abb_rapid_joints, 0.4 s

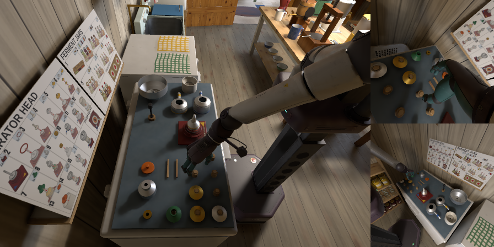R joints -64 59 -41 113 -43 -31 68, 483 252 144, 1 0 -100, 88 48 1, 67, tips 15 6 125, 24 87 126, 7 88 125, -10 40 66, -21 39 59. Torso joints 882. Base. Camera 562 585 801, -4 -64 -77, -100 1 4
MoveAbsJ [-63.6,58.9,-41.3,112.8,-42.9,-31.5,68.0], vmax, fine, tool0;
g_MoveTo 66.7;
Set_thumb [14.5,5.9,124.6];
Set_index [23.5,87.3,125.7];
Set_middle [6.7,87.8,125.1];
Set_ring [-10.1,40.1,65.8];
Set_little [-21.4,38.8,59.2];
Set_torso [882.4];
Set_base [0.0,0.0,0.0];

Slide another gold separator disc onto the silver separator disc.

MoveAbsJ [-67.4,71.8,-38.3,103.1,-31.6,-29.5,68.7], vmax, fine, tool0;
g_MoveTo 66.4;
Set_thumb [14.9,5.8,124.6];
Set_index [23.5,86.6,125.5];
Set_middle [6.6,87.3,125.1];
Set_ring [-10.2,40.2,65.2];
Set_little [-21.5,38.9,58.6];
Set_base [-0.1,0.2,0.0];
